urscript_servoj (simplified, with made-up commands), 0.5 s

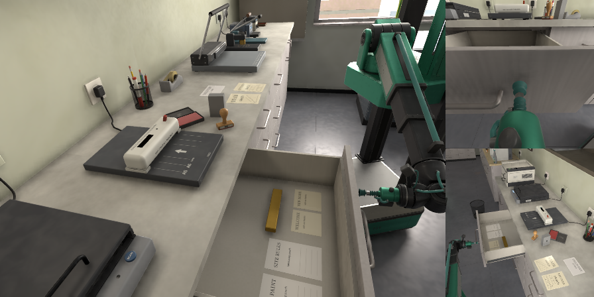R joints -71 69 113 127 -82 -94 98, 442 554 111, 90 -43 -11, -40 -89 23, 40. Torso joints 551. Camera 881 1060 692, -8 -82 -57, -99 15 -8
servoj([-1.2395, 1.2057, 0.113, 0.127, -1.4296, -1.6368, 1.7145])
rq_move(0)
set_torso([0.551])

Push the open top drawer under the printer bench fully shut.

servoj([-1.1798, 1.2022, 0.112, 0.126, -1.4526, -1.5816, 1.7122])
